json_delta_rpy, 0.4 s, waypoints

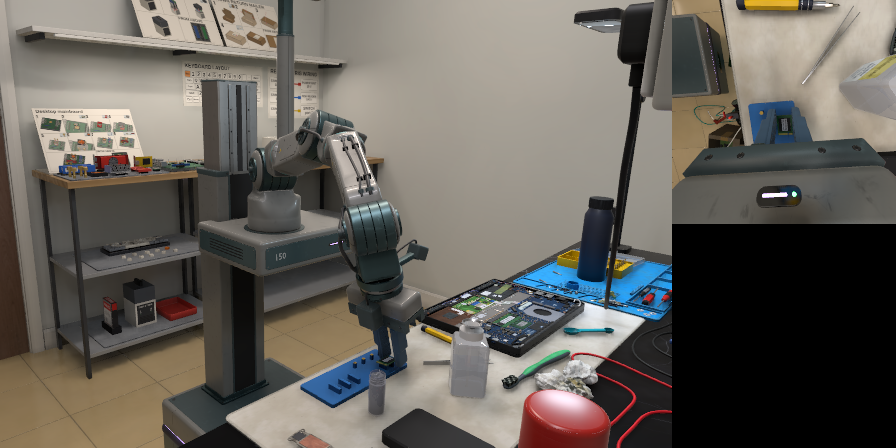R 688 -254 27, 0 27 -96, 100 1 1, 21. Base. Camera 1150 -848 409, -69 69 -23, 70 71 2

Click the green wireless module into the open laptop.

{"arm": {"position": {"x": 0.0, "y": 10.4, "z": 16.7}, "rotation": {"roll": 0.3, "pitch": -0.2, "yaw": 0.0}, "grip": 0.17}}
